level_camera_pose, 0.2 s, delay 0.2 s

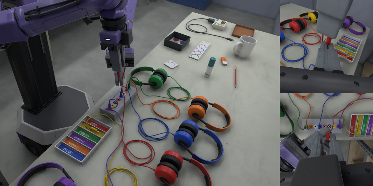R -29 390 567, 13 99 -4, -32 1 -95, 18. L -25 450 568, 4 27 -96, -99 11 -1, 2. Camera 1327, 6 66 75, 100 -9 0
R493597392513599496468501405018 L494613392504527404401511499002

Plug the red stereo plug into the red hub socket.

R493603392524597492471500404018 L493613393501537407400500499000
